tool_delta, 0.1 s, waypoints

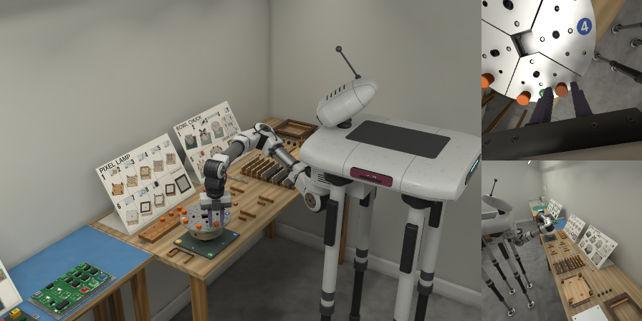R -113 1073 1637, 0 100 -1, 99 0 14, 30. Base. Camera 2063, -1 45 89, 100 2 0

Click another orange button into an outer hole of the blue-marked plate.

R502500494499500501500 B500500500
